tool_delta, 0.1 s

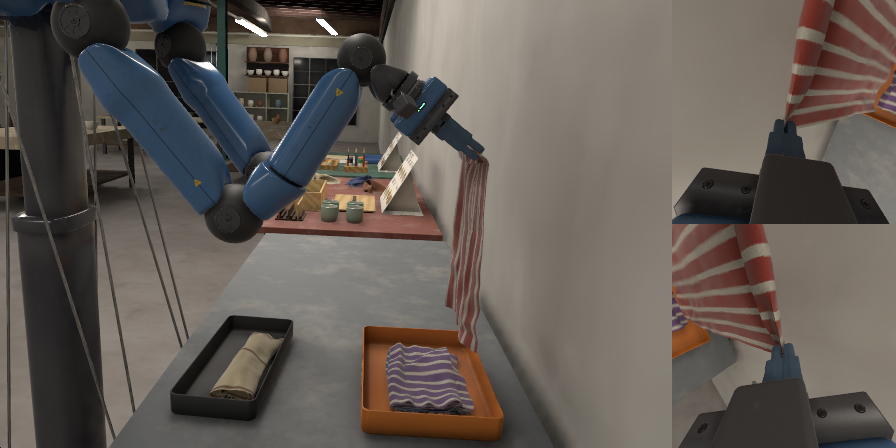R 218 79 909, 81 59 -5, 59 -81 -3, 3. L 230 80 1123, 81 58 -5, -58 81 4, 3. Base. Camera 1342, 1 22 98, 100 -4 0

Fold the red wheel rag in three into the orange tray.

R500497503500500500503 L500503503500500500502 B500500500
